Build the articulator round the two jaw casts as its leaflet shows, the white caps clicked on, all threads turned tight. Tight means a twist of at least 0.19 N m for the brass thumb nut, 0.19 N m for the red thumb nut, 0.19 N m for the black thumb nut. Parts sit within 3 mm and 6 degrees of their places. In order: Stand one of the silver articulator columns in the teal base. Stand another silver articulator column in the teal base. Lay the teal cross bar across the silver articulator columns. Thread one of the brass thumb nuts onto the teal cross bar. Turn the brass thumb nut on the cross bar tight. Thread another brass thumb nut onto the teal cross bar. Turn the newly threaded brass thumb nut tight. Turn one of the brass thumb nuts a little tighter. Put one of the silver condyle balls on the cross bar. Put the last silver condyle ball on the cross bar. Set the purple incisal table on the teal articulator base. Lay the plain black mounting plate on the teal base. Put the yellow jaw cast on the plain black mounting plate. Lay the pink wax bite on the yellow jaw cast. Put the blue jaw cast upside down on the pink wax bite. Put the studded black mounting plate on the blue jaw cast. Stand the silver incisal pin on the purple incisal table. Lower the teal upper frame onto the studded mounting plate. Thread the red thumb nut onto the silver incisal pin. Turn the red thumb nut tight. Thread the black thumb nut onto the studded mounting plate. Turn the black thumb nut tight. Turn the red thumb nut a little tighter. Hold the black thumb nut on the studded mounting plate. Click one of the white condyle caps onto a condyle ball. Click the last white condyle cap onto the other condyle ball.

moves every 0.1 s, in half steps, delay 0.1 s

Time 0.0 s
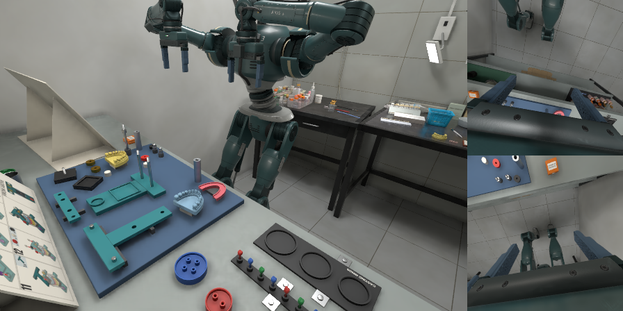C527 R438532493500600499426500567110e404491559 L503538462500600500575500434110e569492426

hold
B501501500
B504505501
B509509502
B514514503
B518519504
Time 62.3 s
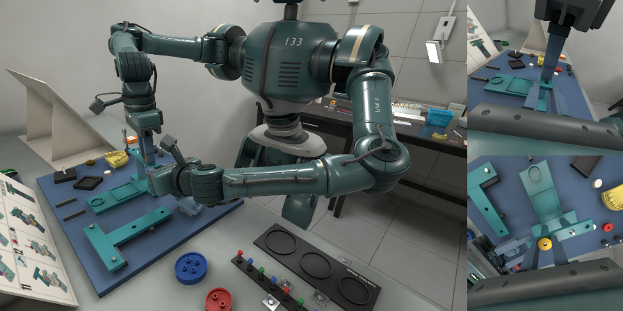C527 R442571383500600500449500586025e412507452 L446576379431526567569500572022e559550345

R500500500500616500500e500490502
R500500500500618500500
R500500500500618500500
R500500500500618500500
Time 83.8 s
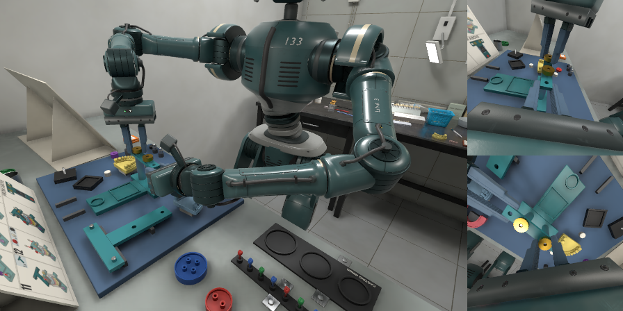C527 R432571392500600499401500484024e409509464 L446576379430526567569500572022e559550345

R500500500500602500500
R500500500500614500500
R500500500500616500500
R500500500500616500500e502490498
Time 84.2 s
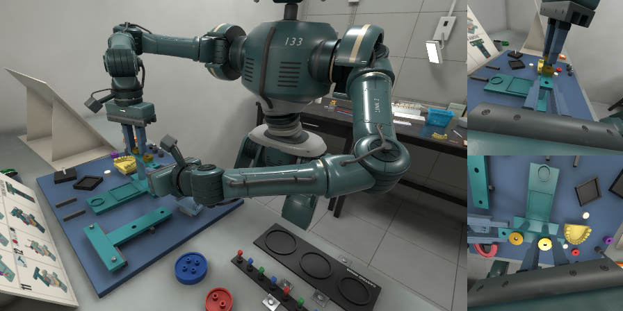C527 R432571392500600499416501553024e409508464 L446576379430526567569500572022e559550345

R500500500500616500500
R500500500500616500500
R500500500500616500500
R500500500500616500500
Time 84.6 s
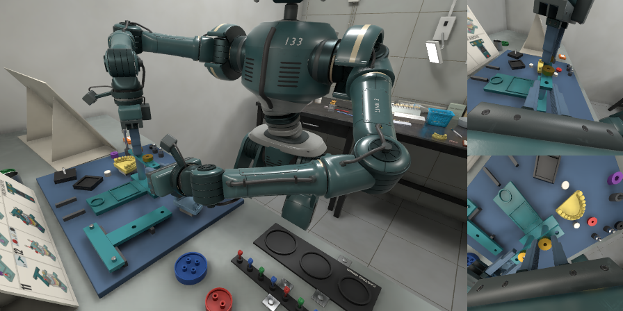C527 R432571392500600499483501599024e409507464 L446576379430526567569500572022e559550345

R500500500500616500500e502492498
R500500500500616500500
R500500500500616500500
R500500500500616498500
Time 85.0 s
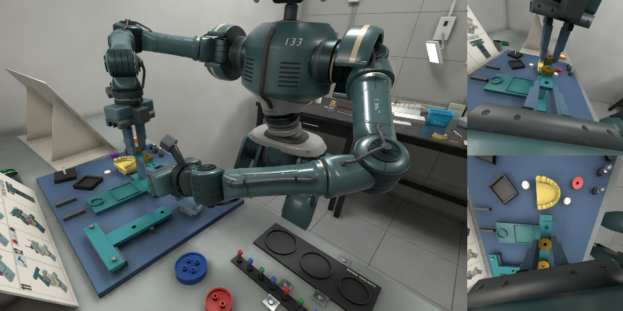C527 R432571392500600499562501579024e409506464 L446576379430526567569500572022e559550345

R500500500500616498500e502492498
R500500500500616500500
R500500500500616500500
R500500500500616500500
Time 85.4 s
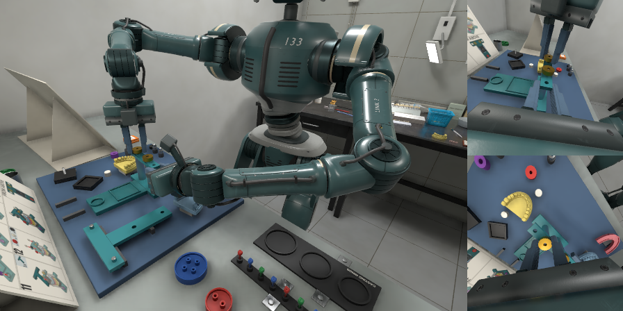C527 R432571392500600499600500506024e409504464 L446576379430526567569500572022e559550345

R500500500500616500500e502492498
R500500500500616500500
R500500500500616498500
R500500500500616498500
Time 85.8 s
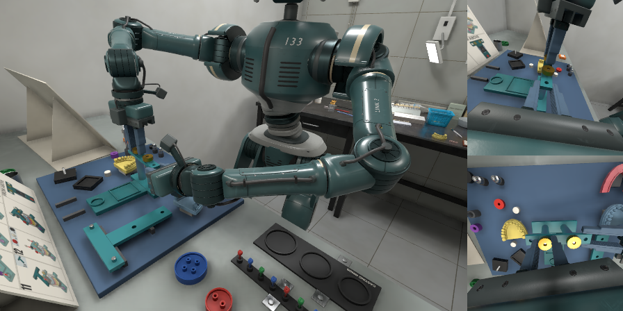C527 R432571392500600499572499430024e409503464 L446576379430526567569500572022e559550345

R500500500500618498500e502490500
R500500500500618500500
R500500500500616500500
R500500500500616498500
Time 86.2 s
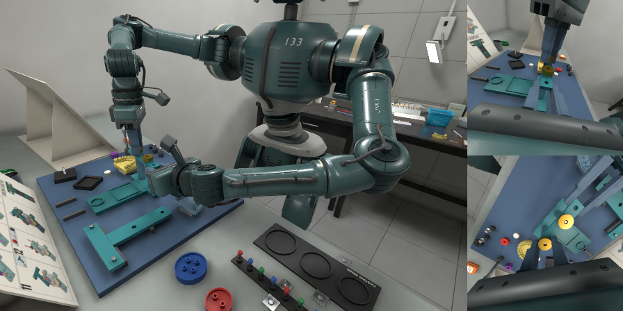C527 R433571392500600499495499400024e410502463 L446576379430526567569500572022e559550345

R500500500500614498500e502490500
R500500500500616500500
R500500500502592500500
R500500500500546500500
